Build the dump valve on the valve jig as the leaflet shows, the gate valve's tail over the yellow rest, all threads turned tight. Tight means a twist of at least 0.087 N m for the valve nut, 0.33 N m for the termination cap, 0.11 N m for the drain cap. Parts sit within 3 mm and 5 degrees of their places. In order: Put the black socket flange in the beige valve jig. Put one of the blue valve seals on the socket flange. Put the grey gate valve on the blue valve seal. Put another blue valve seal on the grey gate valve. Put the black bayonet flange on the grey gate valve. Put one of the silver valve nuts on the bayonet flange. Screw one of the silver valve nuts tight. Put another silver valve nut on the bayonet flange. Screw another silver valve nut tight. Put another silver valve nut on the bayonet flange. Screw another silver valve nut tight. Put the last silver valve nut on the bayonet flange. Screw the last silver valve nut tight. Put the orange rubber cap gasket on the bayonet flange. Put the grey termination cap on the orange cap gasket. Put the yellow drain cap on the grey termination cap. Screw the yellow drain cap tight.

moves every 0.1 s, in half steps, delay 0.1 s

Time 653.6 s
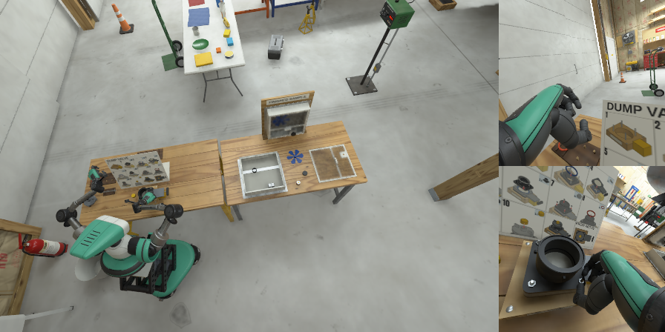C563 R269921395487598514535491593007t517531606i518563608m506543574r490540566l479540559e348854349 L185869440489572569571554455013t517473606i517433608m507456574r490460566l479461560e139880353

R499498499499516501500i500499500e484490507
R499498496497530503500t500504499i500496499m500500499r500500499l500500499
R499498496496538501500t500501500i500499500m499500500r500501500l500499500
R499498499496536501500t501504498i501496498m500500498r500500498l500500499
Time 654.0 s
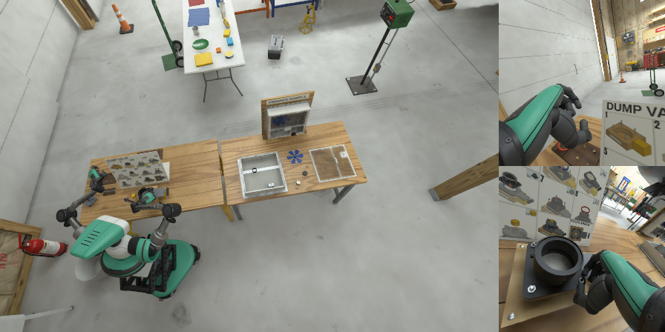C563 R268921395487598515547493588005t517533606i518561607m506543574r490540566l479540559e345853351 L185869440489572569571554455013t517473606i517433608m507456574r490460566l479461560e139880354

R499500499497522500500t500499500i500499500m500500501r500500501l500500501
Rt500502499i500497499m500500499r500500499l500500499
Rt500498501i500501501m500500501r500500501l500500501
R500498500500500500500t500499501
R500498497i500502501
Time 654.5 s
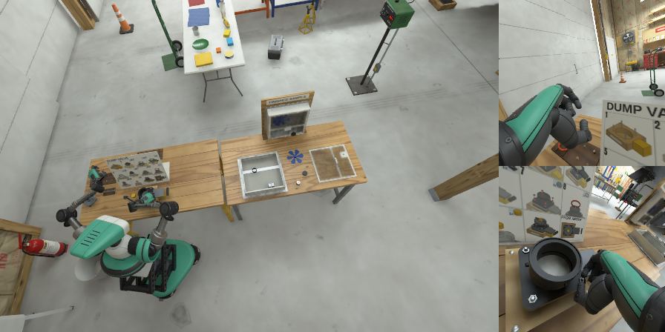C563 R268921395489598514559495581003t518534606i518560607m506543573r490540565l479539559e340852354 L185869440489572569571554455013t517473606i517433608m507456574r490460566l479461560e139880354

R500500489m500500501
R500502480
R505500482
R509500489
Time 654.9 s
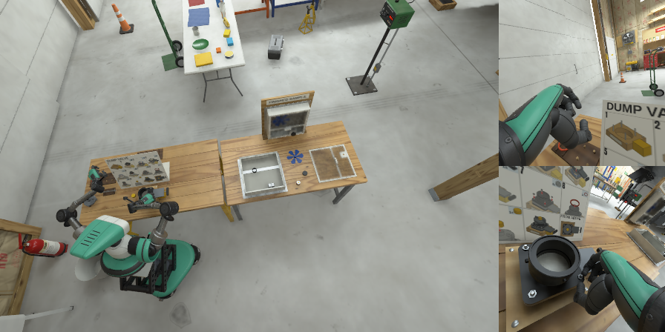C563 R269921392489598515559494581005t518533606i518563608m506543574r490540566l479539560e340852353 L185869440489572569571554455013t517473606i517433608m507456574r490460566l479461560e139880354

R511500500i500497499
R514500512e512498492
R512500516e510498493
R510500516e507500496
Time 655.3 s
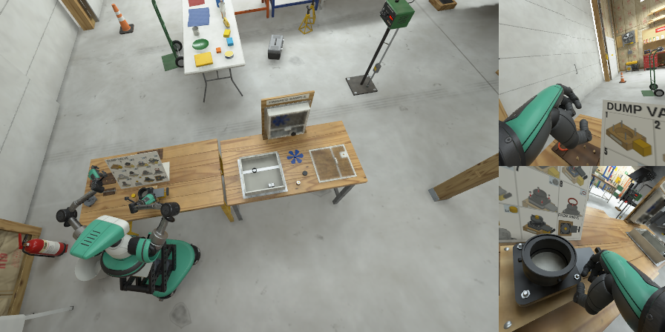C563 R271921393489598514559495581004t518533607i518561608m506543574r490540566l479539560e343852352 L185869440489572569571554455013t517473606i517433608m507456574r490460566l479461560e139880354

R501500513
R493500510
R487498507
R486498508
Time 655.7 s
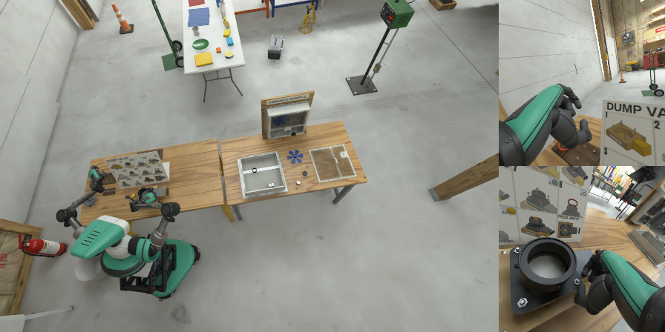C563 R271921395489598514559495581005t516532607i518561608m506543574r490540566l479539560e342852352 L185869439489572569571554455013t517473606i517433608m507456574r490460566l479461560e139880354

R490500507
Rt503502499
hold
Rt502503499
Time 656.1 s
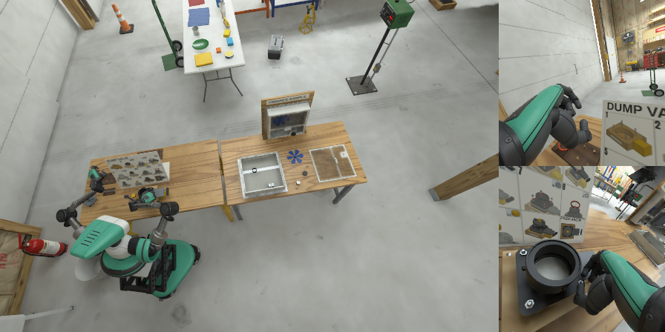C563 R269921396489598514559495581006t518531607i518561608m506543574r490540566l479539560e340852353 L184869439489572569571554455013t517473606i517433608m507456574r490460566l479461560e139880354

Ri500501500
hold
R497500506t500503499
R493500510
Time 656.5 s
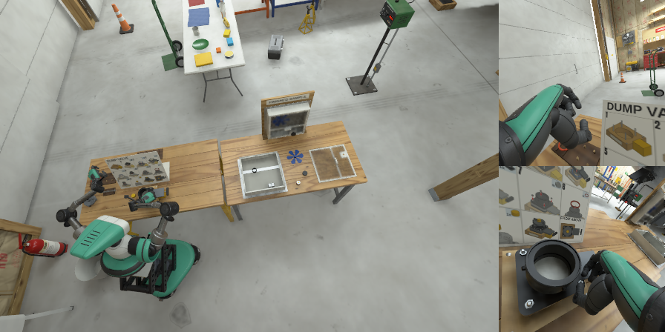C563 R269921396489598514559495581006t518531607i518561608m506543574r490540566l479539560e340852353 L185869439489572569571554455013t517473606i517433608m507456574r490460566l479461560e139880354

R490500510
R487500507t500504498
R487500498
R488500490t500502499
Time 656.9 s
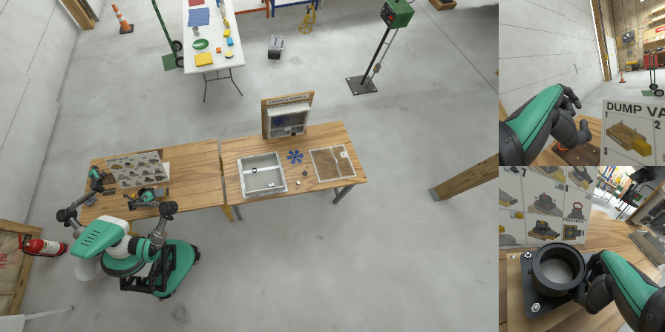C563 R267921398489598514559495581003t518534606i518562608m506543574r490540566l479539560e338852354 L185869440489572569571554455013t517473606i517433608m507456574r490460566l479461560e139880354

R486500483t500499501
R489498483t500498501
R499498484
R507500487
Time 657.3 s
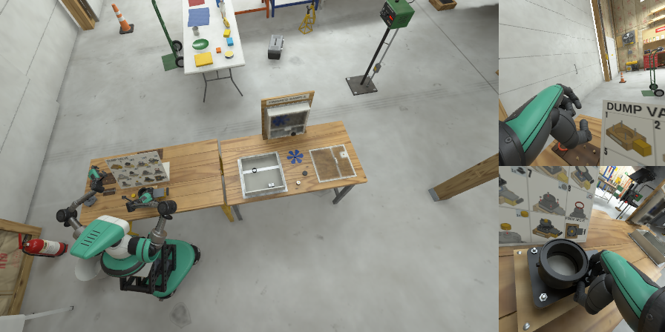C563 R265921394489598515559495581004t518534606i518562608m506543574r490540566l479539560e337852355 L185869440489572569571554455013t517473606i517433608m507456574r490460566l479461560e139880354

R512500492
R514502492
Ri499499501
R512502492i499500501
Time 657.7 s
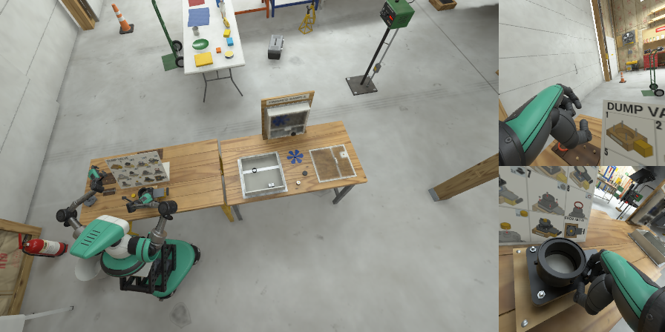C563 R266921394489598515558494581004t518533606i519561607m506543574r490540566l479539560e338852355 L184870440489572568571553455013t517473606i517433608m507456574r490460566l479461560e139880354

hold
hold
R516504488
R520502484i498500501
R526504481e516494488
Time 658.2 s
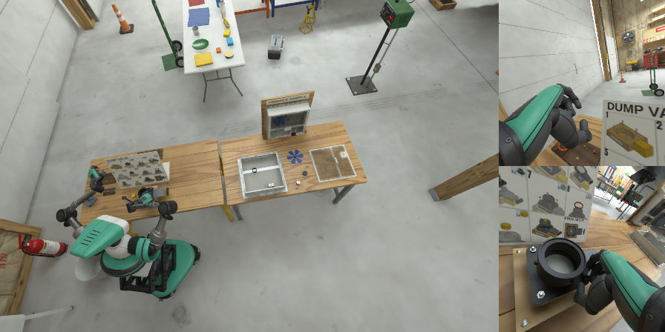C563 R266921394488598515558494581004t518533606i519561608m506543574r490540566l479539560e338852354 L184870440489572568571553455013t517473606i517433608m507456574r490460566l479461560e139880354

R532504481i498500500
R536504485
R540504493i498501500
R542504498
